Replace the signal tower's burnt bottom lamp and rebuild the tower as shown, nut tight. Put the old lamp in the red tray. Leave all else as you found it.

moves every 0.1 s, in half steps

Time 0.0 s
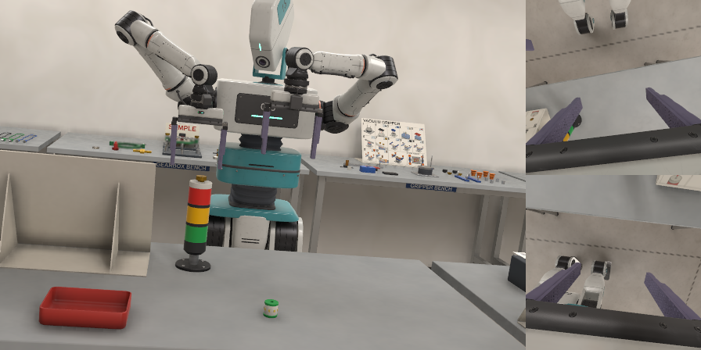C509 R458575733500600500400500491128e397479767 L523556706500600500600500509128e588492745

hold
L504500501500502500500
L516498501500506500500
L534496503500514500500
L556494508502524500500
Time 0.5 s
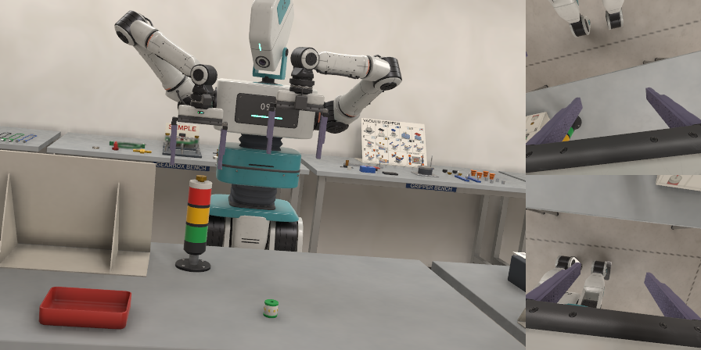C509 R458575733500600500400500491128e397479767 L529556706500600500600500501128e591492746

L575494514502532500500
L590496520502538500500
L597498523502542500500
L598498528500544500500
L594502531500542500500
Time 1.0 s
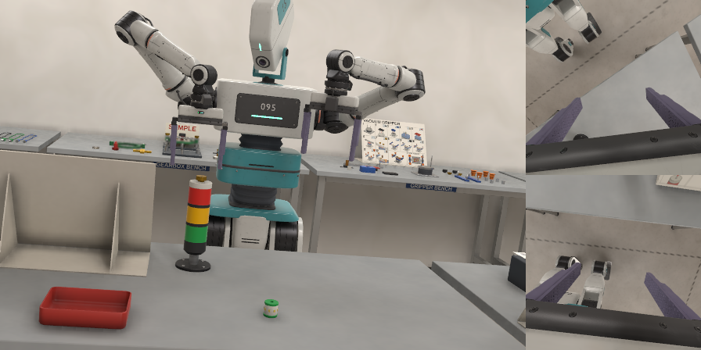C509 R458575733500600500400500491128e397479767 L554555713499600500593501463128e612499755

L583504533500538498500
L571506530500532498500
L554504524500524498500
L533502517500516498500
L515502507
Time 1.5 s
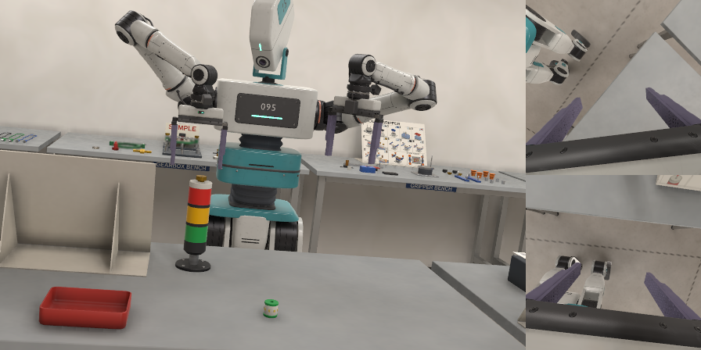C509 R458575733500600500400500491128e397479767 L569556719499600500581500442128e625505766

hold
L500500500
hold
hold
R500500500500502500500
R500500498501508496500
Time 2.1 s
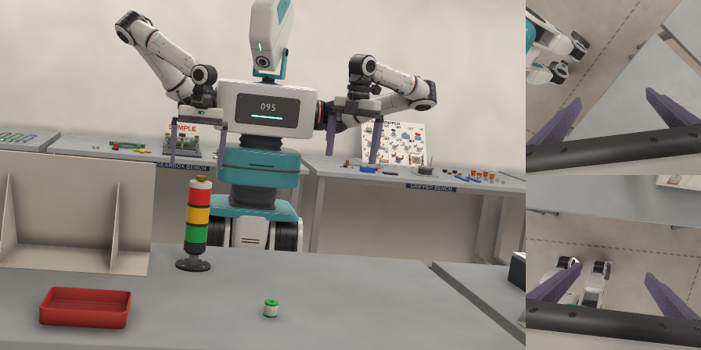C509 R458575733500600500400500492128e397479767 L569556719500600500582500442128e626505766

R501498494500518492500
R502498490501530486500
R505496487502540480500e473514523
R508494483504552474500e467518530
R511492480505562468500e462528535
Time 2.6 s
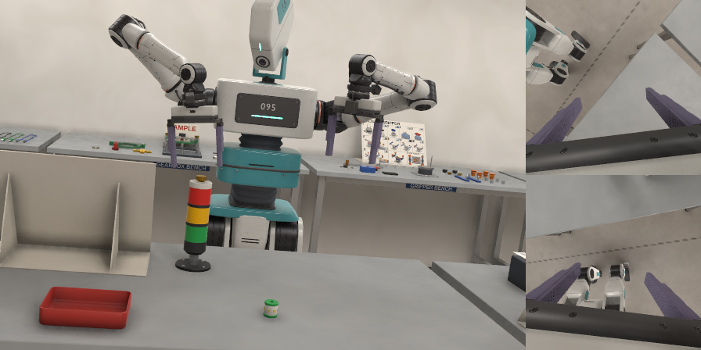C509 R459574730516599499404516524128e391483772 L569556719500600500582500442128e626505766

R512490474508570463500
R513486468514578456500
R517484461521584451500
R520482457528586445500
R520478453534588440500
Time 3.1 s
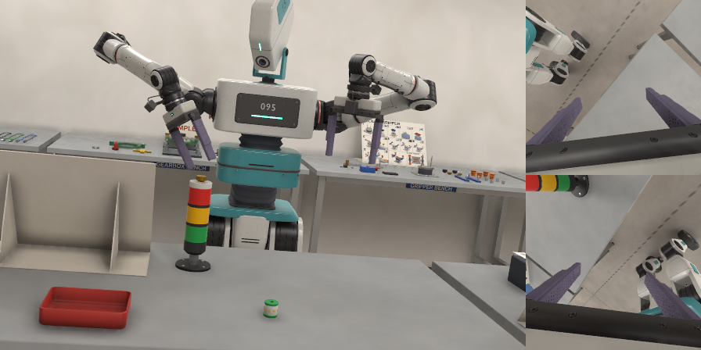C509 R464571721553584489461536585128e377498782 L569556719500600500582500442128e626505766

R521476449541586433500
R524478448550582429500e468592517
R526480446559576425500e471598512
R530482447564568422500e482602500
R536488448570560423500e488606489
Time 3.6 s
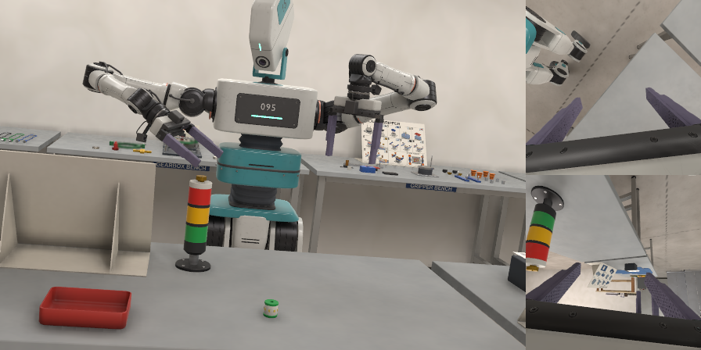C509 R470565707583546469543482589128e369523786 L569556719500600500582500442128e626505766

R543494452576550424500e498602479 Le500500500
R550498458578542425500e508596471
R561502462582534426500e517592461
R566514471580524434500e524582456
R572514479576518441500
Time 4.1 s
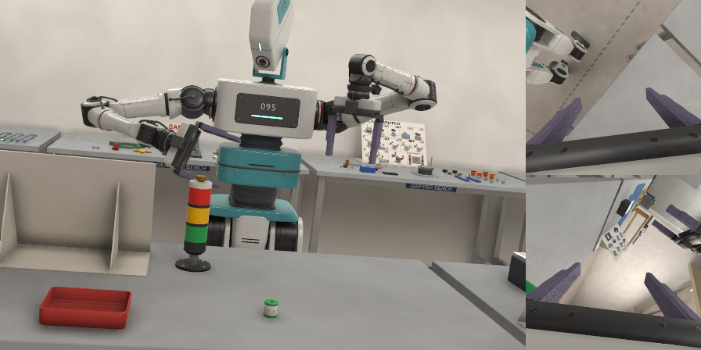C509 R484564696590515459530411534128e372549777 L569556719500600500582500442128e626505766

R576518488575512449500
R579520497569506456500
R577520505563502463500
R572520510558500470500
R565520512548498476500
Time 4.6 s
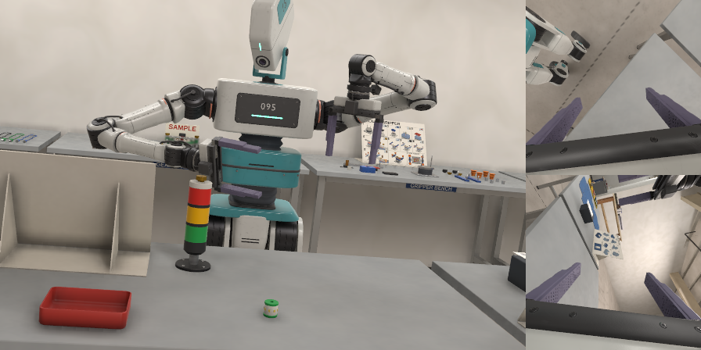C509 R507570695591503458486408463128e382562763 L569556719500600500582500442128e626505766

R556518514541498482500
R546514514534498487500
R536510512524498491500
R523508509515498495500
R509504504507498497500
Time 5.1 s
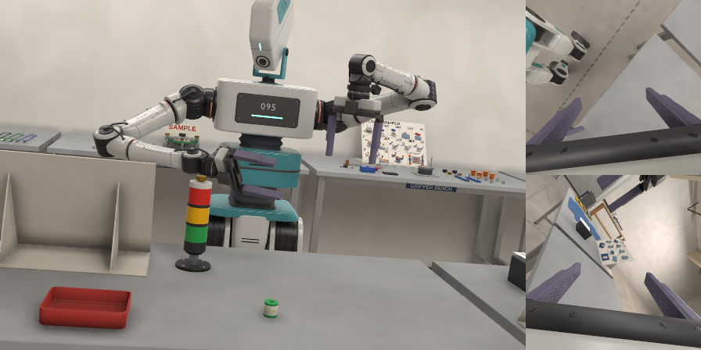C509 R519573698592504461477425438128e388566756 L569556719500600500582500442128e626505766

hold
R500500500
hold
hold
R508508508508502500500 L510500500
R521516517515504499500 L521500498
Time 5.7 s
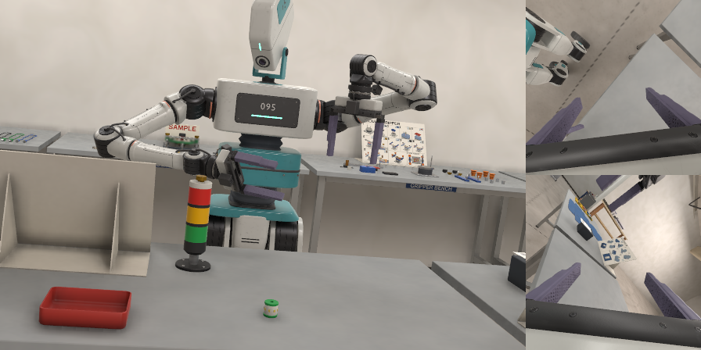C509 R520575700592505461476428435128e389566756 L570556719500600500582500442128e626506766

R533520526523506497500 L525500497
R540528531529508496500 L525500499
R544532534531508497500 L525500499
R545534537533508497500 L525500499
R547534539535508498500 L525500499
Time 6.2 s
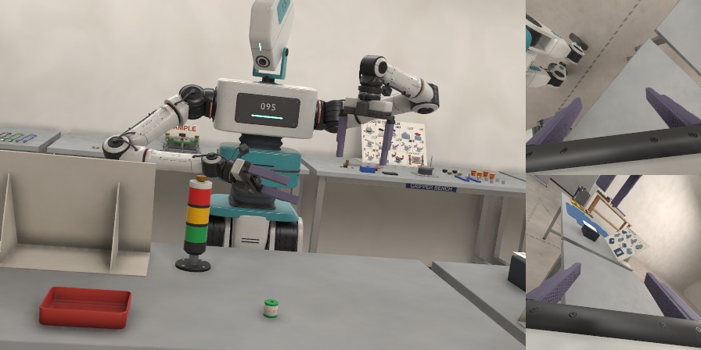C509 R532583709589514457469450419128e397573752 L577556719500600500582500442128e629508769

R545534537535508498500 L521500498
R545534538533508497500 L513500499
R547534539533508497500
R547532539533508497500
R545532537533508497500e555536500
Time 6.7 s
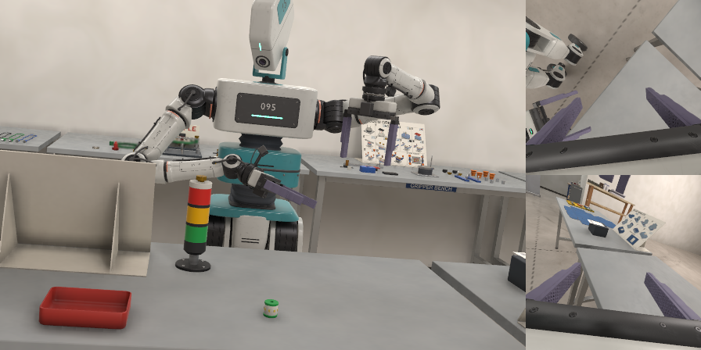C509 R545592720586526456461480410128e411585752 L580556719500600500582500442128e630509771

R543532536533508497500
R538530533529508498500
R529522525523506499500
R521514517515502499500
R510506508506500499500
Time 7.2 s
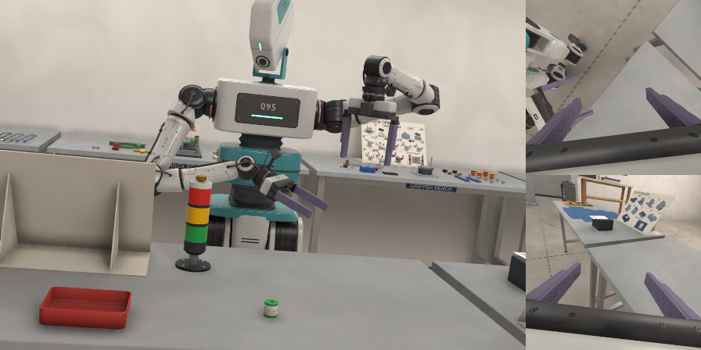C509 R553598726584534458456500410128e423593754 L580556719500600500582500442128e630509771

hold
hold
hold
R500500500 B502500494
B506500485
B511500474
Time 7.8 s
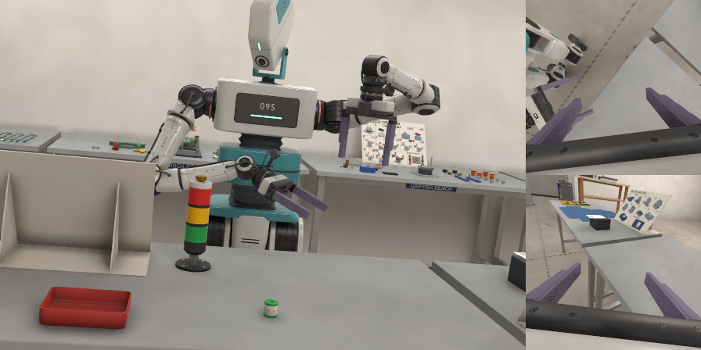C509 R550598724583534456453500412128e422593754 L577556715500600500580500440128e629509767

B515499463
L498500498 B518499453
R498500500 L497500497 B521499445
R498500500 B524499438
B526498432
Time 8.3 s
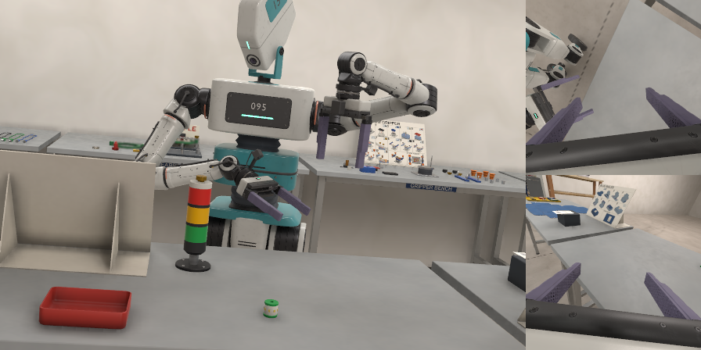C509 R534598707574534442438500421128e412593761 L558556694500600500568500427128e618509734

R498500500 B528498428
R498500500500502500500 B529498425
B530498423
B530498423
B529498424
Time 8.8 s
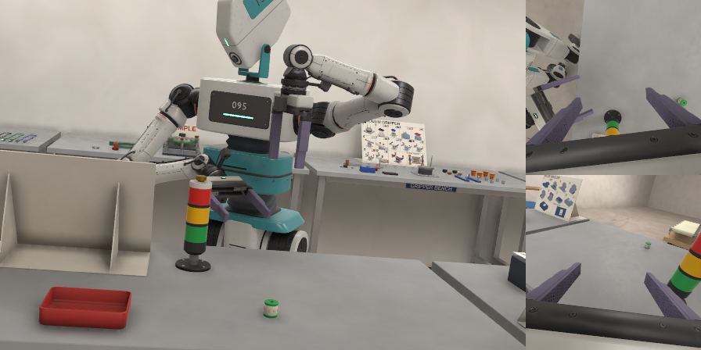C509 R500598687553534423418500443128e400593773 L520556667500600501544500410128e589508688

B527498428
B526498433
B524499439
B521499446
B517499455
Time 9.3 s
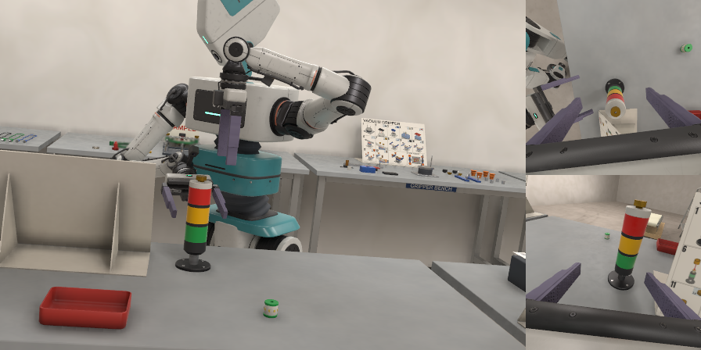C509 R466598678531534411406500467128e392593787 L480556653500600501519500402128e555508657

B513499465
R502500500 B509500475
L502500500 B505500486
R504500499500498500500 L504500501
hold
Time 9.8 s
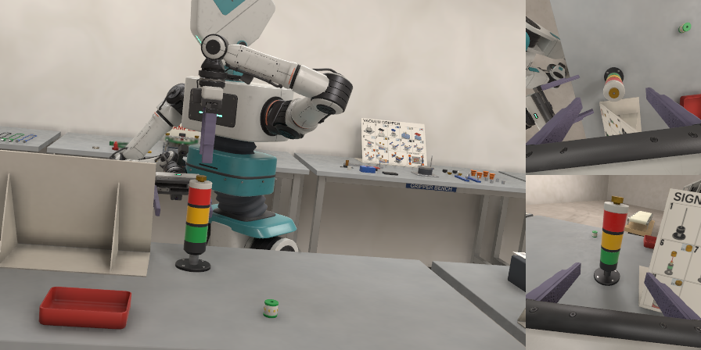C509 R458598677526534410404500472128e391593791 L470556652500600500512500401128e542509649

hold
hold
hold
R511502480500500500462 L496516499500500500460
R522502458500502500460 L494534499500500500460
R531506435500502500460 L493542496500500500460
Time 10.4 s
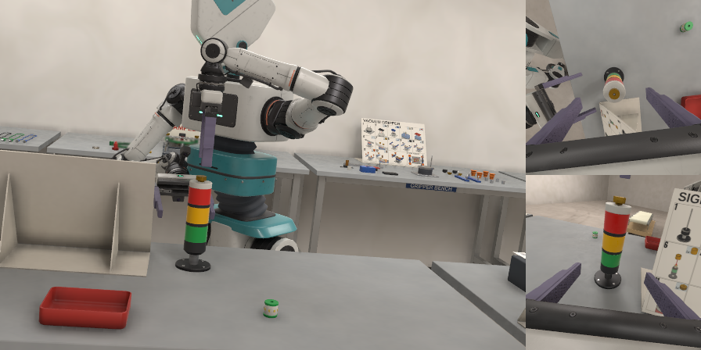C509 R461599672526534409404500473118e393594787 L469560652500600500512500401128e542510649

R534508419502502500460 L495538497
R532514419502502500480 L496532499
R524520427500502500500 L498526500500500500460
R516522436e529494453 L498524502500500500460
R514520444e524490458 L498520500500500502460
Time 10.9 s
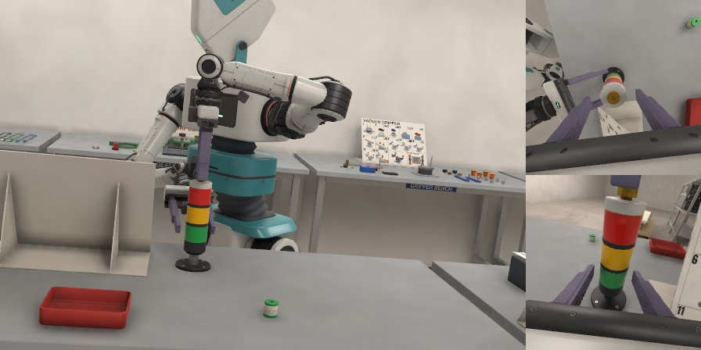C509 R468603652524534409403500474076e405594770 L468568652501600500512500401087e542513648

R512516454 L500512500500500502460
R510514463 L502504500500500500475
R504508480
hold
hold
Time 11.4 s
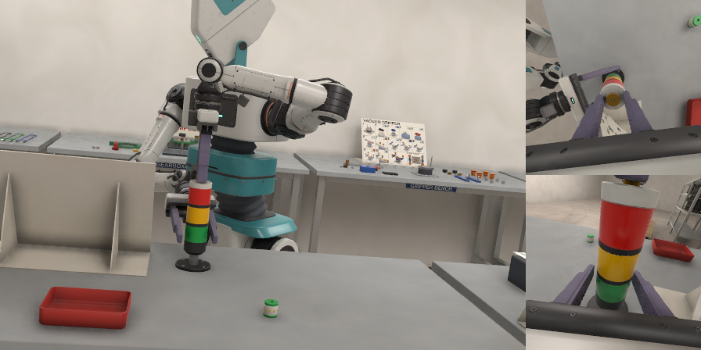C509 R470606644524534409403500474076e409593764 L468570651500600500512500401040e543514648

R500500500500500500460 L500500500500500500460
R500500500500500500460
R500500500500500500460
R500500500500500500460
R498502500500500500490
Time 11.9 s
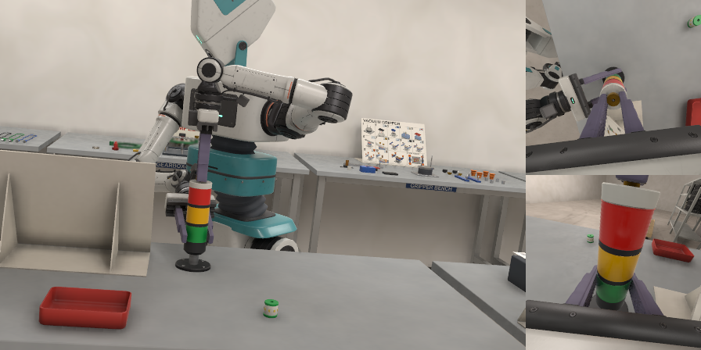C509 R470606644524534409403500474055e409593764 L468570652500600500512500401025e543514648

R498502500500500500490
R498502500500500500490
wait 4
L500500500500458500500
L500500500500414500500e503490503
L500500500500394500500
L500500500500388500500
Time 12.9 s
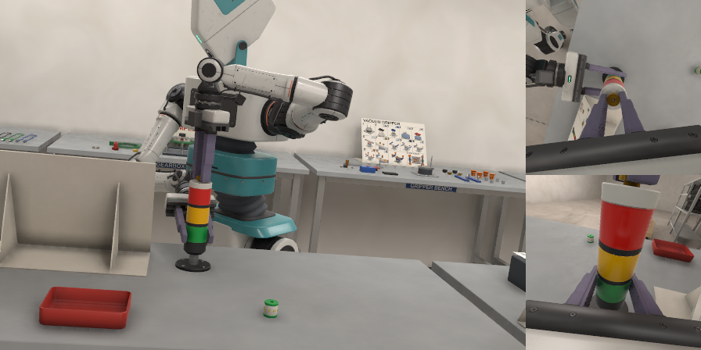C509 R470606644525534409403500474055e409593764 L468570652500600500569500427025e543513648

L500500500500384500500e501488504
L500500500500382500500
L500500500500382500500
L500500500500382500500e501486504
L500500500500382500500
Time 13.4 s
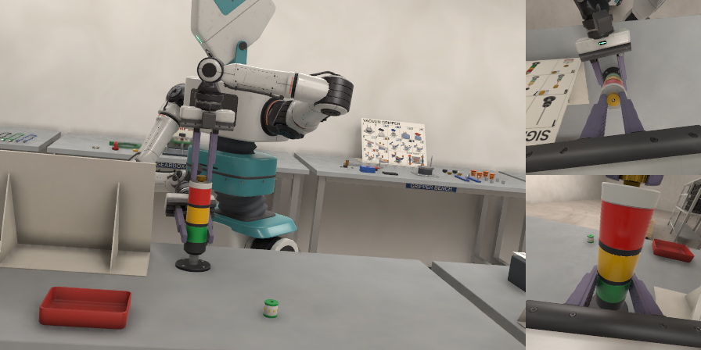C509 R470606644525534409403500474055e409593764 L468570652500600500595500530025e543510649

L500500500500382500500
L500500500500382500500
L500500500500382500500e501488504
L500500500500382500500
L500500500500382500500e501484506
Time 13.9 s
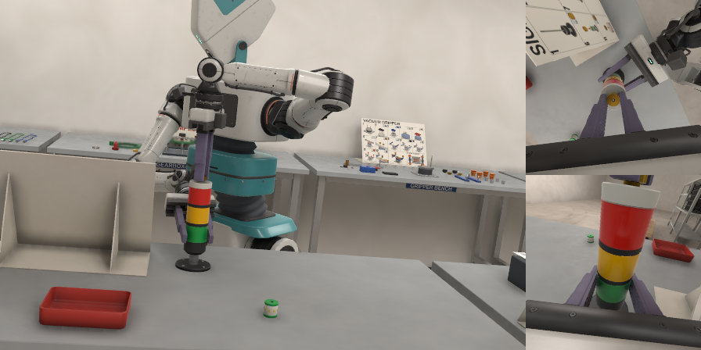C509 R470606644525534409403500474055e409593764 L468570652500600500514500599025e543507650

L500500500500382500500
L500500500500382500500
L500500500500382500500e501484506
L500500500500382500500
L500500500500384500500
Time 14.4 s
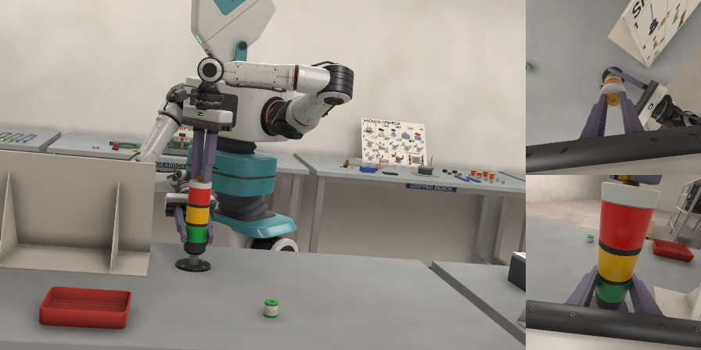C509 R470606644524534409403500474055e409593764 L468570652500600500417500555025e544503652

L500500500500384500500
L500500500500382500500e500482508
L500500500500382500500
L500500500500382500500
L500500500500384500500e498482508
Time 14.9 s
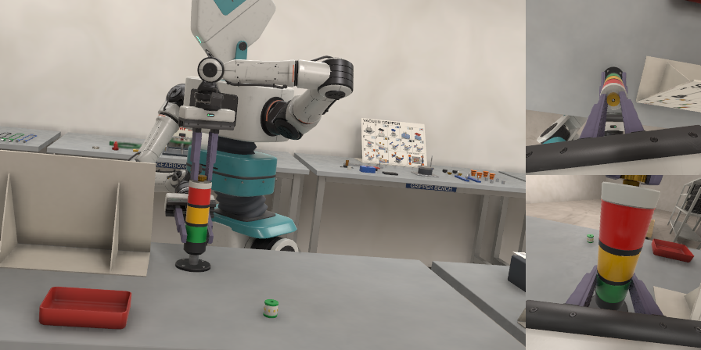C509 R470606644524534409403500474055e409593764 L468570652500600500414500449025e543499654

L500500500500390500500
L500500500500404500500
L500500500500442500500
hold
hold
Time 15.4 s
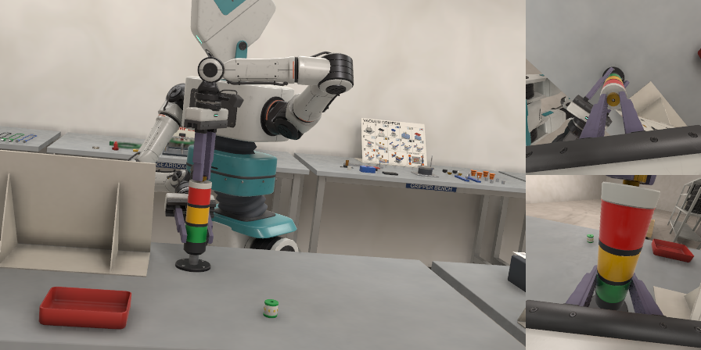C509 R470606644524534409403500474055e409593764 L468570652500600500455500411025e543497655

hold
L500500500500500500510
L500500500500500500508
hold
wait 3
L498500500500518500500
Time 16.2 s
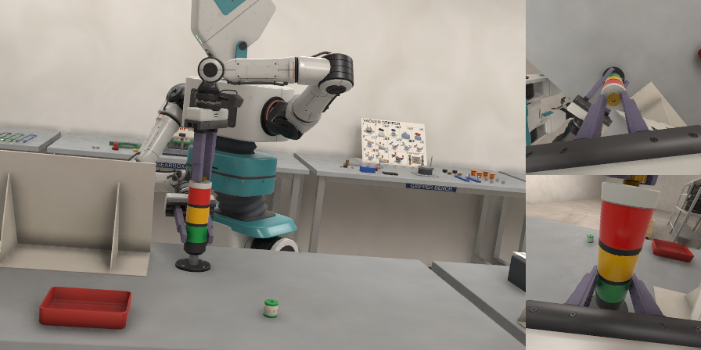C509 R470606644524534409403500474055e409593764 L468570652500600500455500411033e543497655

L498500500500550500500
L500500498500580500500e501508496
L500500500500602500500
L500500500500614500500
L500500500500616500500e501514494
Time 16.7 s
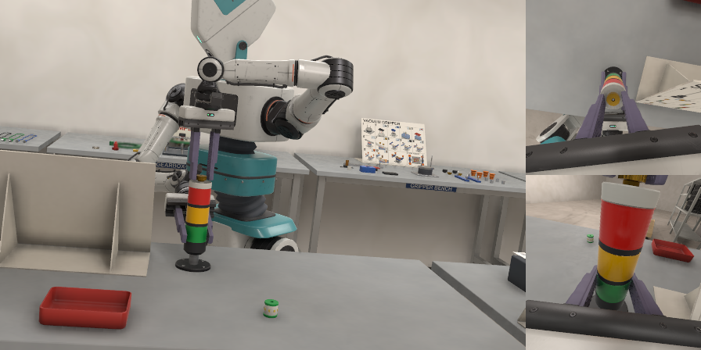C509 R470606644524534409403500474055e409593764 L468570652500600500405500469033e543500653

L500500500500616500500
L500500500500618500500
L500502500500618500500e501514494
L500500500500618500500
L498500500500618500500
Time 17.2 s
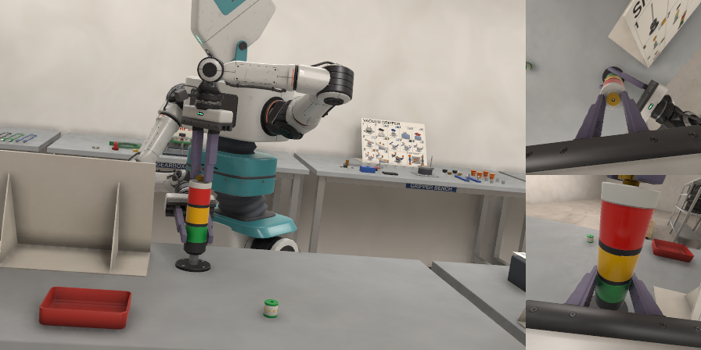C509 R470606644524534409403500474055e409593764 L468570652500600500423500564033e544504652

L500502500500616500500e499512496
L500500500502616500500
L500498500500618500500
L500500498500618500500e501510496
L500502498500618500500
